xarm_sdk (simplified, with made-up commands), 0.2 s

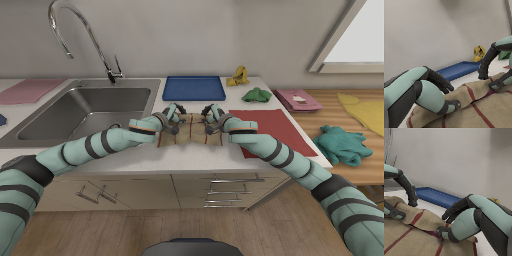R 580 -49 938, 41 51 -75, 90 -10 43, 15, tips 14 27 103, 18 54 105, 4 55 106. L 582 35 938, 38 -55 -75, -90 -2 -44, 21, tips 14 -23 104, 18 -56 105, 4 -59 106. Base. Head 0 35. Camera 190 0 1293, 68 0 -73, 0 -100 0
right.set_servo_cartesian([579.7, -49.2, 938.2, 150.5, -29.9, 99.4])
right.set_gripper_position(162)
right.move_thumb(13.6, 26.6, 103.4)
right.move_index(17.7, 54.4, 105.4)
right.move_middle(3.6, 54.9, 105.6)
left.set_servo_cartesian([582.2, 35.2, 938.5, -149.3, -29.9, -105.2])
left.set_gripper_position(224)
left.move_thumb(13.5, -23.5, 104.2)
left.move_index(17.6, -55.9, 105.2)
left.move_middle(3.5, -58.8, 105.8)
base.move(0.0, 0.0, 0.0)
head.move(0.0, 35.0)

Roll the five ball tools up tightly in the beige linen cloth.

right.set_servo_cartesian([580.9, -46.8, 939.9, 151.7, -29.0, 98.8])
right.set_gripper_position(189)
right.move_thumb(12.5, 24.2, 104.0)
right.move_index(17.7, 54.3, 105.4)
right.move_middle(3.6, 55.2, 105.5)
left.set_servo_cartesian([583.3, 35.4, 940.2, -150.5, -29.1, -104.8])
left.set_gripper_position(223)
left.move_thumb(12.5, -22.5, 104.2)
left.move_index(17.6, -56.9, 105.2)
left.move_middle(3.5, -56.6, 104.5)
base.move(-0.1, -0.1, 0.0)
